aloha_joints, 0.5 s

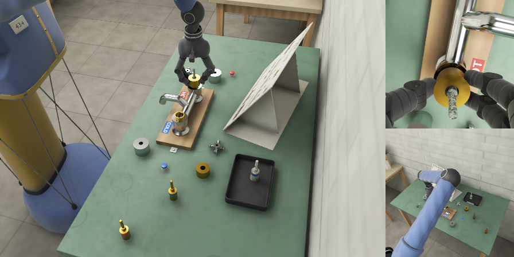R joints 120 14 -125 101 -58 24 -8, 761 6 117, 0 1 -100, -100 -5 0, 32, tips 0 -27 176, 15 28 178, -15 27 178. Torso joints 650. Base. Camera 977 -978 894, -16 68 -72, 98 20 -3
[2.090, 0.239, -2.182, 1.755, -1.010, 0.411, -0.140, 0.21, 0.000, -0.027, 0.176, 0.015, 0.028, 0.178, -0.015, 0.027, 0.178, 0.650, 0.000, 0.000, 0.000]

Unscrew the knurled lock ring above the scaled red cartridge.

[2.176, 0.179, -2.315, 1.774, -0.846, 0.460, -1.061, 0.11, 0.000, -0.004, 0.167, 0.015, 0.007, 0.171, -0.015, 0.006, 0.171, 0.649, 0.000, 0.000, 0.000]
